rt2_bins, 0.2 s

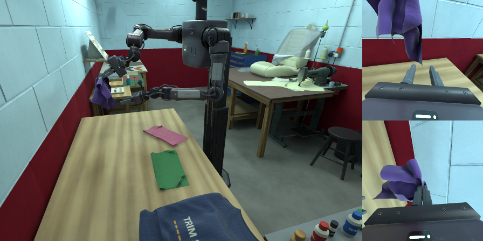R 670 -14 1216, 84 -20 -50, 49 -11 86, 3. L 574 -33 1043, 85 -45 -28, -47 -88 0, 36. Base. Camera 771 1189 1463, -40 -82 -42, -90 44 0

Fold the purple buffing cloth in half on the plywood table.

0 128 128 128 128 128 128 254 143 118 122 128 128 128 172 128 128 128
